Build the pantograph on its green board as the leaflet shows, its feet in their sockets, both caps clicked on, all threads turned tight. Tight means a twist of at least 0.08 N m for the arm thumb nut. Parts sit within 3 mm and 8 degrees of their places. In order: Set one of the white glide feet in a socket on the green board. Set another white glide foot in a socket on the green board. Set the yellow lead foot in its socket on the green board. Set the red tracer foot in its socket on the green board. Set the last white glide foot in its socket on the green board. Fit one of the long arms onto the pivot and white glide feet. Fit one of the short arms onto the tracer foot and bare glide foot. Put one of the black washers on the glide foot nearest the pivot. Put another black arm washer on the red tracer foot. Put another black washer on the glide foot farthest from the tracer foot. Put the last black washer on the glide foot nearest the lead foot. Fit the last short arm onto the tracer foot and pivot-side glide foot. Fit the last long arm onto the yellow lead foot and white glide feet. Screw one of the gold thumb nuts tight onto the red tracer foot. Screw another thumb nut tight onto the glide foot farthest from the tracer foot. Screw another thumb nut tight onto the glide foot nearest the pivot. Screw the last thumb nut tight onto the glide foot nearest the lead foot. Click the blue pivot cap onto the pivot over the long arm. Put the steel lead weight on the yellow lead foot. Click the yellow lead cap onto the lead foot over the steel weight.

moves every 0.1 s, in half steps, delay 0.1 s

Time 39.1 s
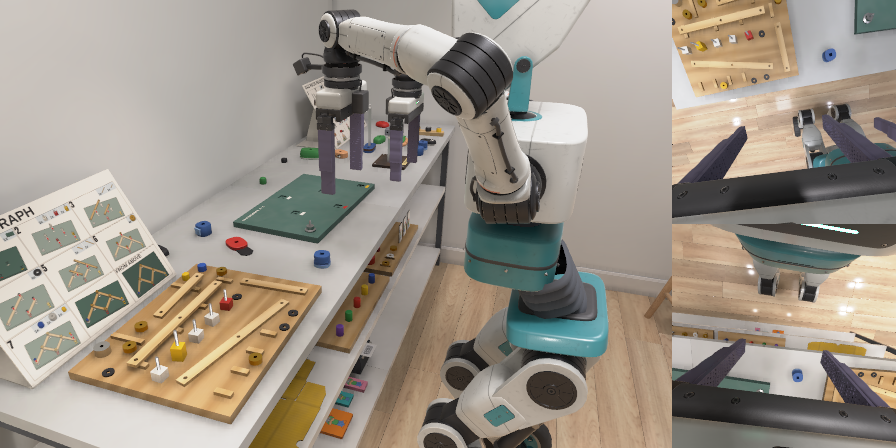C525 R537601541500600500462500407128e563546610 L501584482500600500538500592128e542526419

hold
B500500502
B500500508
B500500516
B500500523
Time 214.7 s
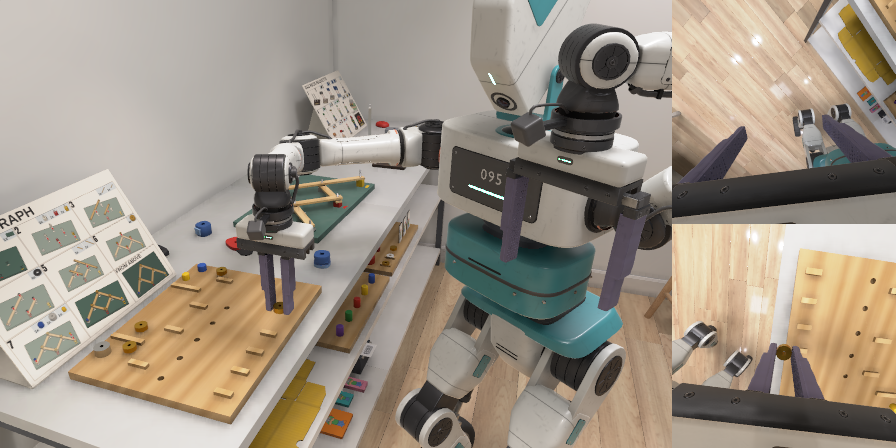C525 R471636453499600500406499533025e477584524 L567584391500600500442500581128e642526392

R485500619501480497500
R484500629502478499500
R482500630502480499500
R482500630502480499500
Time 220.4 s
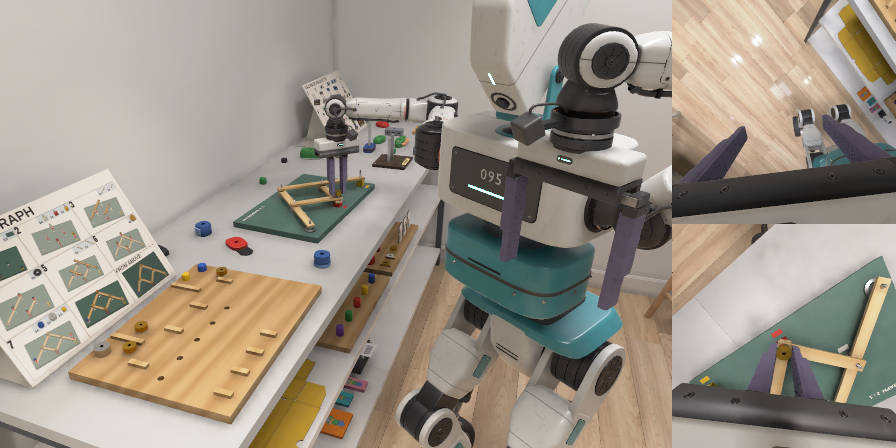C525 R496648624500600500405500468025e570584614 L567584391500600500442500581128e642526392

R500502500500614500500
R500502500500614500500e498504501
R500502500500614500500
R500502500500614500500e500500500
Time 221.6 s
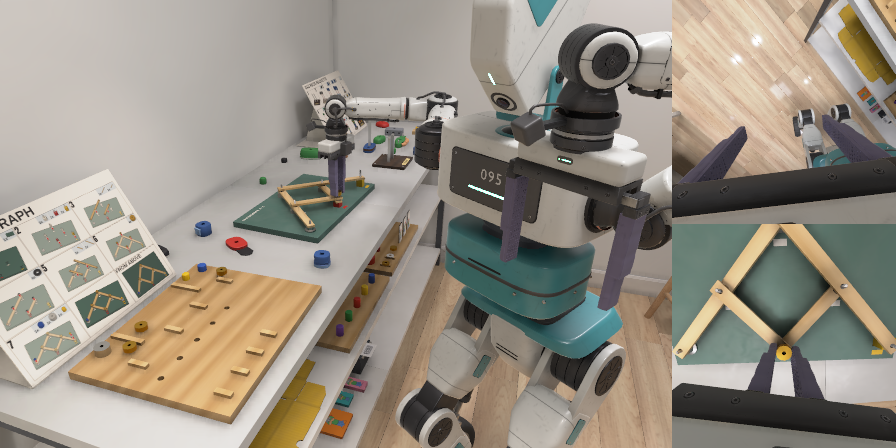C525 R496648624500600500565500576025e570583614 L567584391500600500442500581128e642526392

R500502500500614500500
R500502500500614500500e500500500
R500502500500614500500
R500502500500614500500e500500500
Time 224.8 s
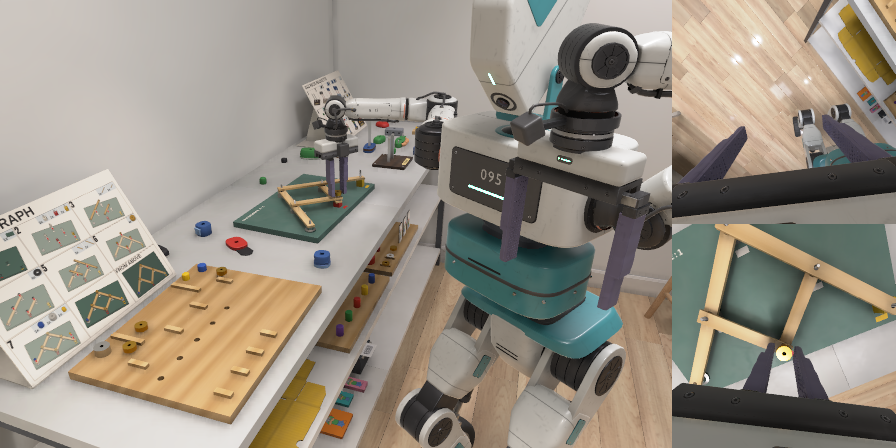C525 R496649624500600500576500565032e570583614 L567584391500600500442500581128e642526392

R500500500500392500500e504506500
R500500500500392500500
R500500500500392500500e500502500
R500500500500392500500
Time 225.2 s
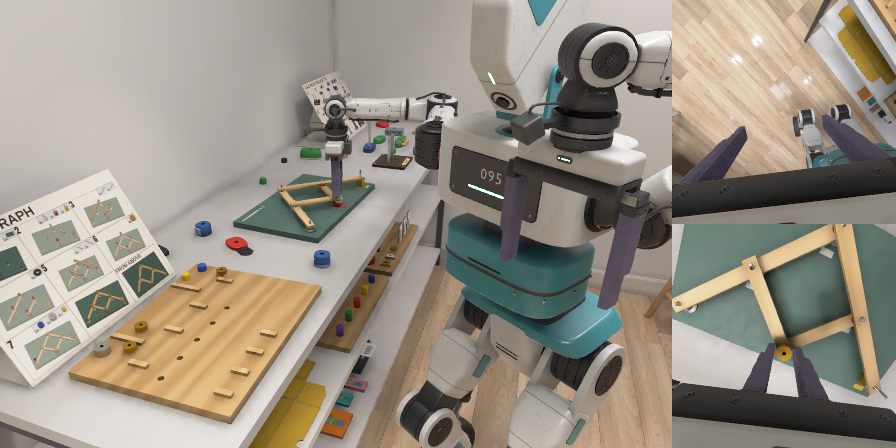C525 R496649624501600500504500600032e570583614 L567584391500600500442500581128e642526392

R500500500500392500500e498506501
R500500500500392500500
R500502500500392500500
R500502500500392500500e501504502
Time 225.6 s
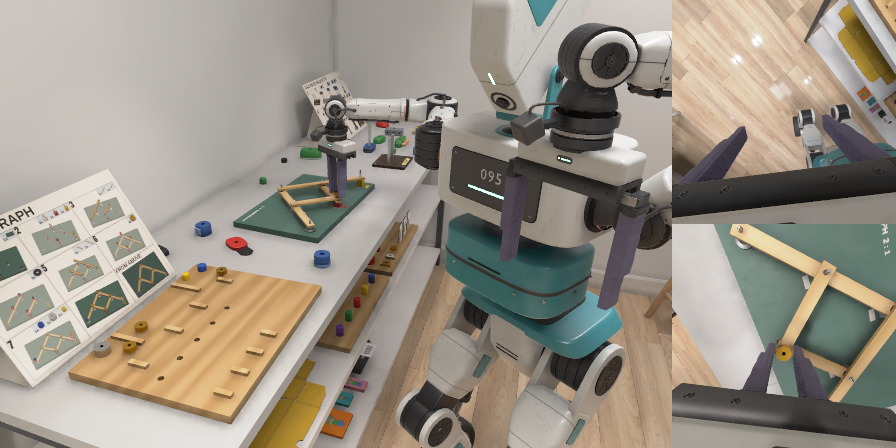C525 R496649624500600500430500571032e571584614 L567584391500600500442500581128e642526392

R500500500500392500500
R500500500500392500500e500502500
R500500500500392500500
R500500500500392500500e498502501
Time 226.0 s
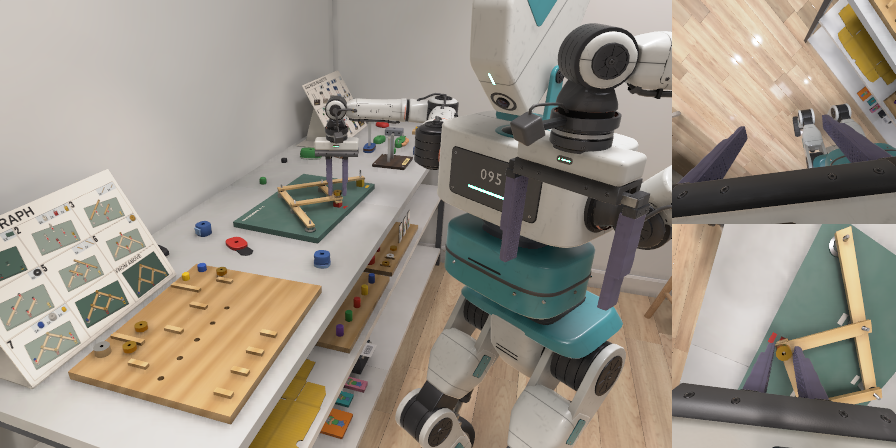C525 R496649624500600500400500497032e571584614 L567584391500600500442500581128e642526392

R500500500500392500500
R500500500500392500500e498502501
R500500500502392499500
R500500500502398499468e498502501
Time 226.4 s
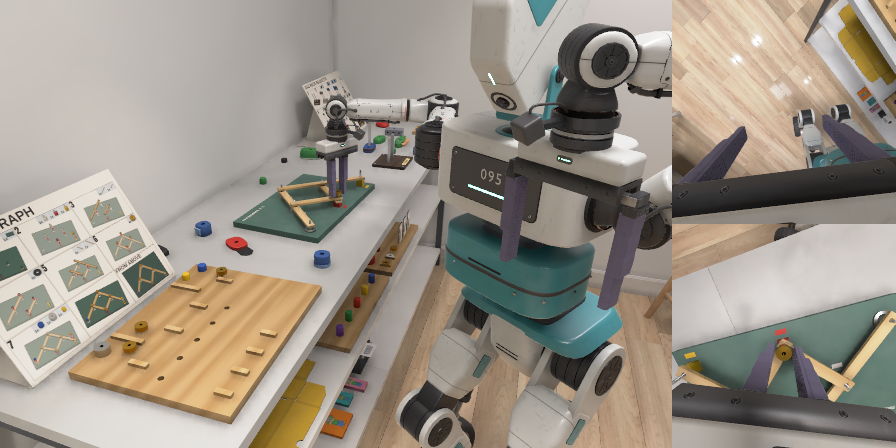C525 R496649624499600500434500425032e571584614 L567584391500600500442500581128e642526392

R500500500500436500500
R500500500500478500500
hold
hold
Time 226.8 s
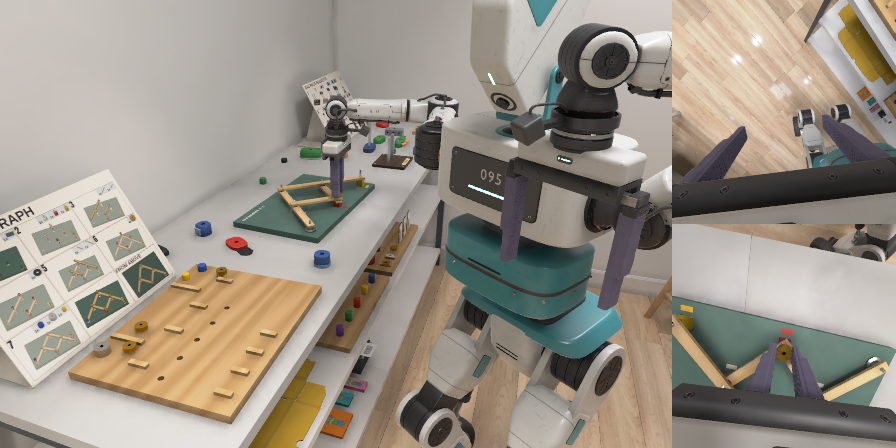C525 R496649624499600500468500405025e571584614 L567584391500600500442500581128e642526392

hold
R500500500500508500500
R500500500500546500500
R500500500500588500500e498500501
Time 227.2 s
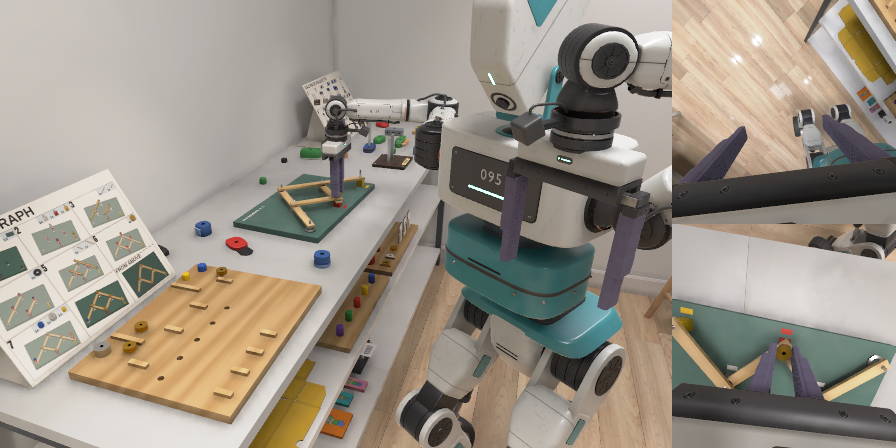C525 R496649624500600500461500408025e571584614 L567584391500600500442500581128e642526392

R500500500500606500500
R500500500500608500500e498502501
R500500500500608500500
R500500500498610501500e500502500
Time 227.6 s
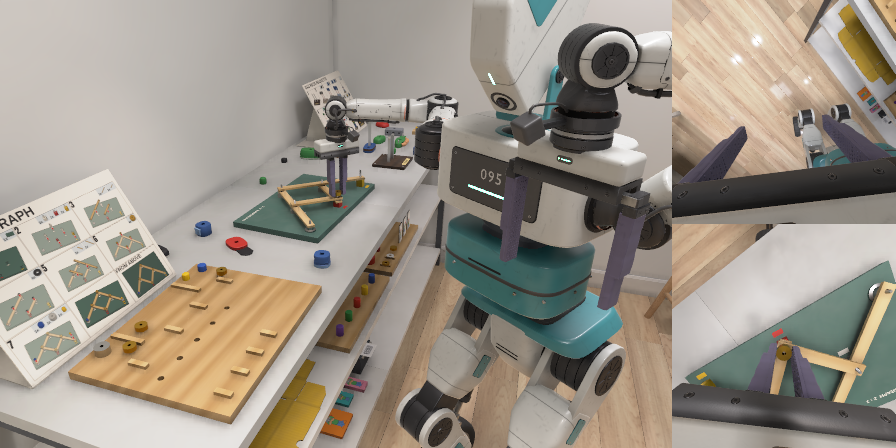C525 R496649624500600501407500463025e571584614 L567584391500600500442500581128e642526392

R500500500498610501500
R500500500500610500500e498502501
R500500500500610500500
R500500500500608500500e498504501
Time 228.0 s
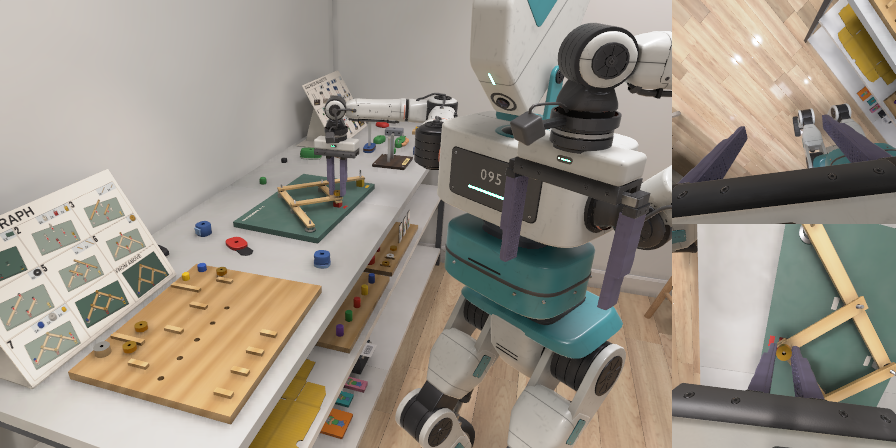C525 R496649624501600500410500544025e570584614 L567584391500600500442500581128e642526392

R500500500500608500500
R499500498501610502500
R499502498501610502500e500498500
R500502500500610500500e500506500
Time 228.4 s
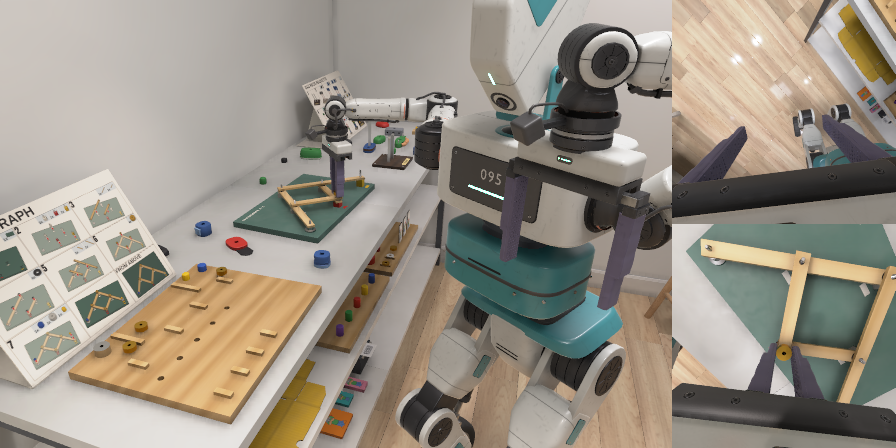C525 R496649624501600500472500596025e570583614 L567584391500600500442500581128e642526392

R498502501498610501500
R500500500500608500500e504502500
R500502500500608500500
R500502500500610500500e500500500
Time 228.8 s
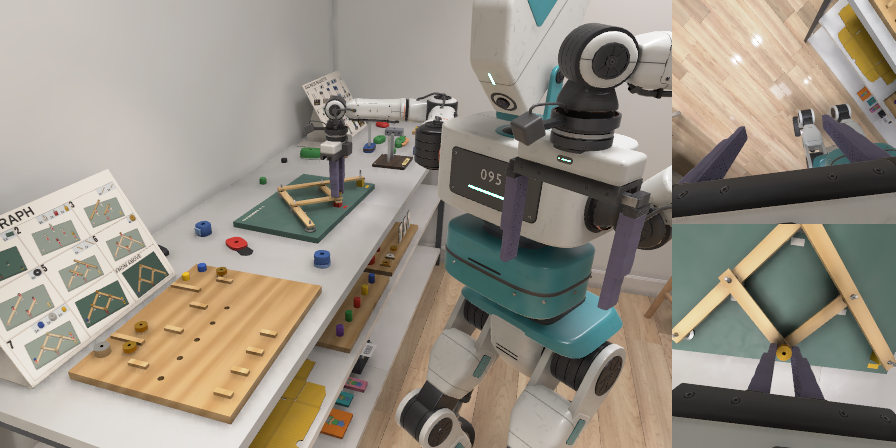C525 R496649624501600500551500586025e570584614 L567584391500600500442500581128e642526392

R498502501500610500500
R498502501500610500500e500500500
R500502500500610500500
R500502500500608500500e500500500
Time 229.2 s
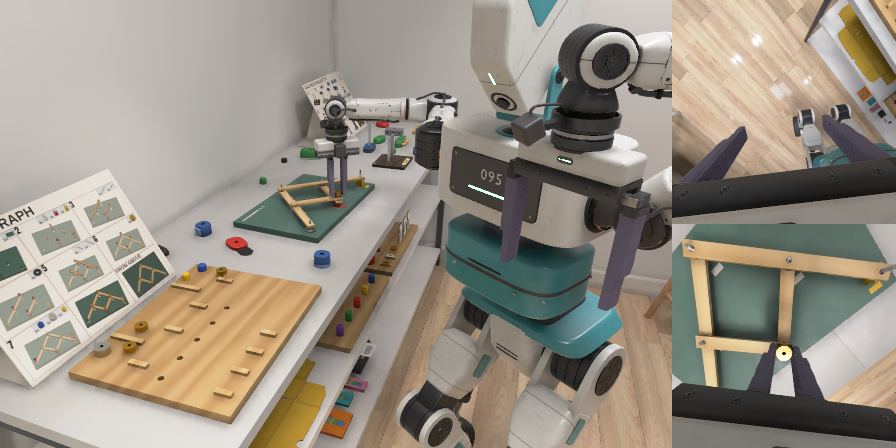C525 R496649624500600499598500519025e570583614 L567584391500600500442500581128e642526392

R500502500500608500500e500504500
R500502500500610500500
R500502500500610500500e500500500
R500502500500610500500
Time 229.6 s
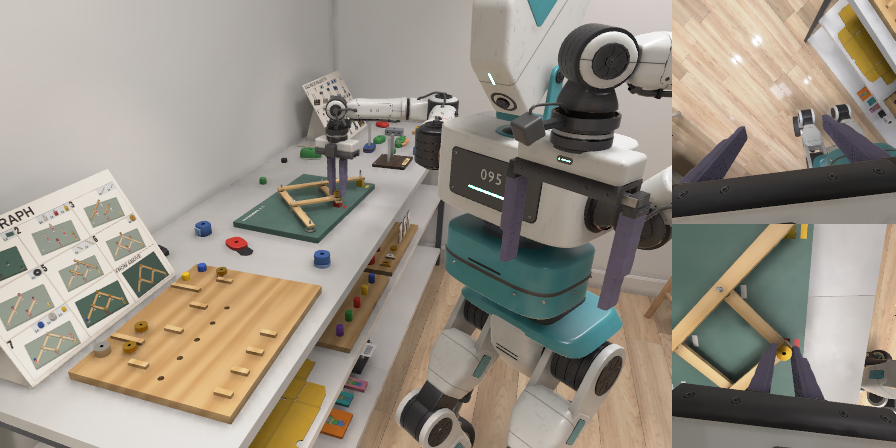C525 R496649624499600500581500441025e571583614 L567584391500600500442500581128e642526392

R500502500500608500500e500500500
R500502500500600500500
R500502500500564500500
hold
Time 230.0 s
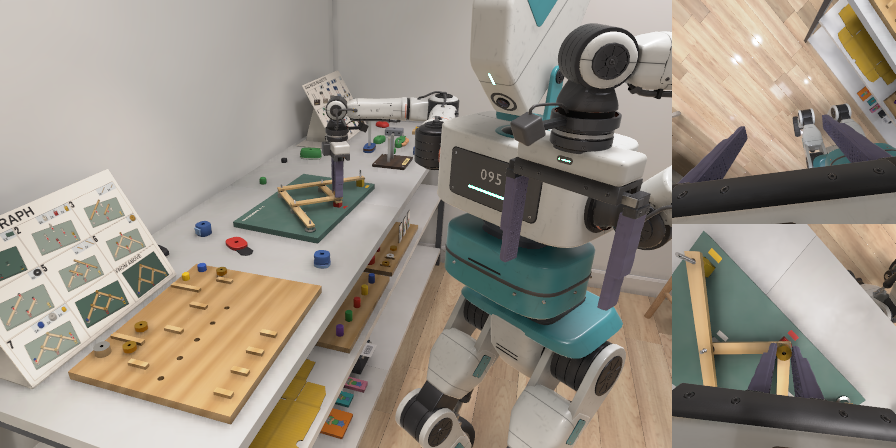C525 R496649624499600500518500402025e571583614 L567584391500600500442500581128e642526392

hold
R500502500499500498500
hold
hold
